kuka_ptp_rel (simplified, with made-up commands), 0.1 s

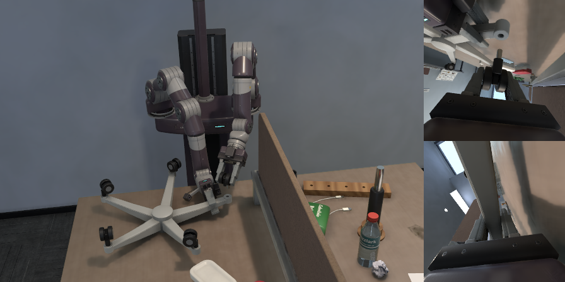R joints -32 54 58 58 20 -80 -82, 572 45 60, 98 22 0, -4 19 -98, 31. L joints -5 18 36 104 -27 -34 11, 557 92 166, 75 -31 -59, 39 92 1, 46. Torso joints 647. Base. Camera 2008 119 1146, -87 -4 -49, -2 100 -5

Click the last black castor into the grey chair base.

R: GRIP(20.4)
L: PTP_REL {A1 -0.06, A2 0.79, A3 0.42, A4 -0.52, A5 0.52, A6 -0.61, A7 -0.57}
L: GRIP(35.7)
